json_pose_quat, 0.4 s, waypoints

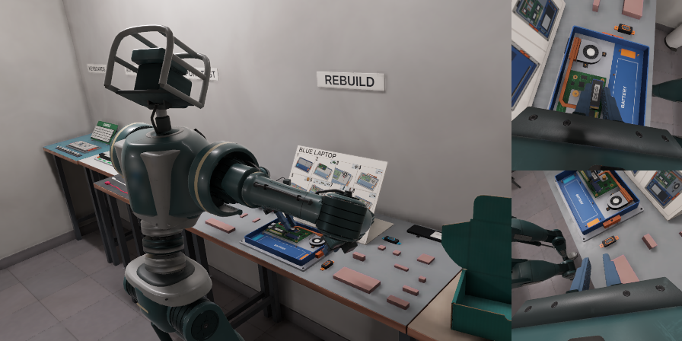R 346 -281 111, 17 62 -76, 97 -26 0, 23. L 453 -10 63, 0 -61 -79, -100 -1 1, 19. Base. Camera -559 -1038 811, 61 71 -34, 73 -68 -11
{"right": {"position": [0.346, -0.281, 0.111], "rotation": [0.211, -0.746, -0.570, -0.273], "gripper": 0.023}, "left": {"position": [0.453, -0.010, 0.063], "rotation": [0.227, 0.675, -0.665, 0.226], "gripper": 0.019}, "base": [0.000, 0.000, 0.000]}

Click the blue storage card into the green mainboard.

{"right": {"position": [0.346, -0.280, 0.111]}, "left": {"position": [0.455, -0.014, 0.047], "rotation": [0.226, 0.674, -0.665, 0.230], "gripper": 0.009}}
